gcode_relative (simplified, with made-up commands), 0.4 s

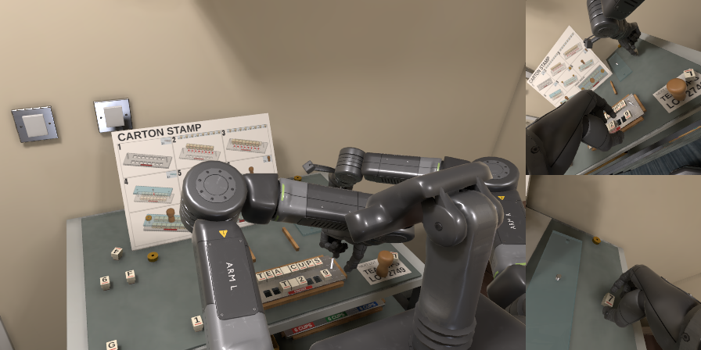R 671 -255 38, 4 -2 -100, 89 -45 4, 18, tips 15 24 124, 15 70 126, 6 44 74, -10 40 66, -22 39 60. L 378 -94 119, 4 7 -100, -100 0 -4, 16, tips 15 -25 125, 15 -69 126, 7 -43 74, -10 -40 66, -21 -39 59. Base. Camera -158 330 723, 78 -34 -52, -38 -93 4

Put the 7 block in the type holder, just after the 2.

T1 G91 G1 X0.2 Y0.3 Z-5.3 A0.0 B0.0 C0.0 S17.7
